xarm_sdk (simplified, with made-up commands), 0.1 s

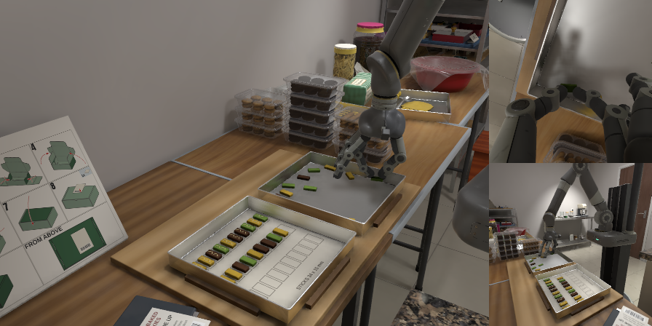R 452 -133 63, -1 -1 -100, 86 51 -1, 8, tips 0 -17 175, 30 98 175, 0 14 177, -30 99 174. Camera -60 897 608, 63 -65 -43, -72 -69 -1
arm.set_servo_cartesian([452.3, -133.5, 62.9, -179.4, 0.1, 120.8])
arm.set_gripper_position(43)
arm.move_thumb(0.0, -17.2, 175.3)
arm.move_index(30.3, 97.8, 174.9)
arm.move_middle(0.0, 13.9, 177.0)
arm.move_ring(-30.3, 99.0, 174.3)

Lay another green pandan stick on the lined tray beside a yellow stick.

arm.set_servo_cartesian([452.4, -133.5, 63.7, -179.3, 0.1, 120.8])
arm.set_gripper_position(0)
arm.move_thumb(0.0, -13.1, 173.8)
arm.move_index(30.3, 94.2, 175.8)
arm.move_middle(0.0, 8.3, 174.9)
arm.move_ring(-30.3, 94.5, 176.1)
